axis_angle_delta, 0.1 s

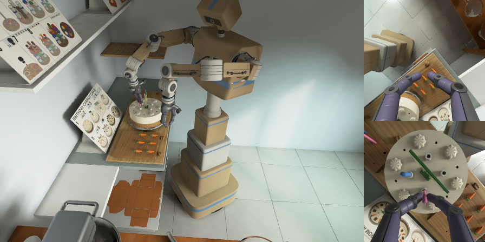R 457 -228 1025, -17 -5 -98, -24 97 0, 4, tips 0 -10 146, 0 11 146. L 435 184 1121, 0 0 -100, 94 35 0, 12, tips 0 15 146, 0 -14 147. Base. Camera 835 1043 1893, -38 -68 -62, -88 47 3

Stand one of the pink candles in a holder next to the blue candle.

right position: 0.0 0.0 -0.4; rotation: 0.45 -0.89 0.02 0.1; gripper: 0.0; thumb: 0.0 0.7 -0.3; index: 0.0 -1.0 -0.4
left rotation: 0.98 -0.19 0.02 0.1; gripper: 1.2; index: 0.0 0.0 0.0
base: 0.0 0.0 0.0
